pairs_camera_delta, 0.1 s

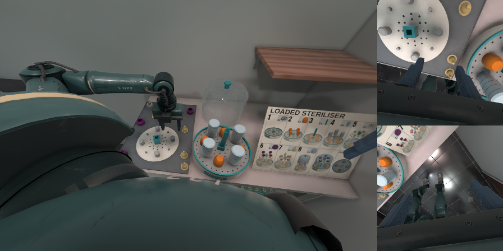R 394 85 243, 0 66 75, 80 45 -39, 110. L -77 9 552, 0 66 75, 100 5 -5, 60. Base. Head 36 49. Camera 596, 0 -66 -75

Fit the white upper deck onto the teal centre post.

R: position x=+0 y=+0 z=+0 | L: position x=-44 y=+6 z=+34 rotation rx=+0.0 ry=-5.3 rz=-6.0
